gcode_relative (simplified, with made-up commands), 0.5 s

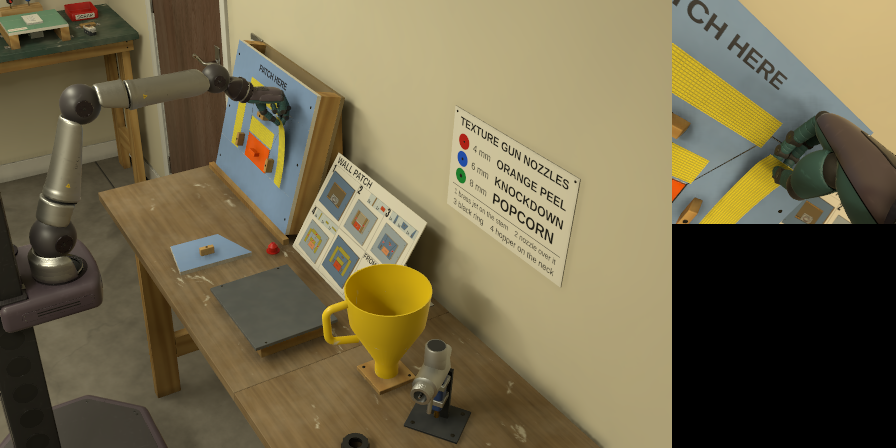R 718 16 327, 34 -8 -94, 94 -6 34, 0, tips 15 40 123, 24 51 125, 6 50 125, -10 43 56, -22 42 51. Base. Camera -215 -1934 1334, 42 74 -53, 87 -49 1

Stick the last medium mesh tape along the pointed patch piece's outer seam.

G91 G1 X2.2 Y-1.1 Z-0.7 A0.8 B-0.1 C2.5 S0.0
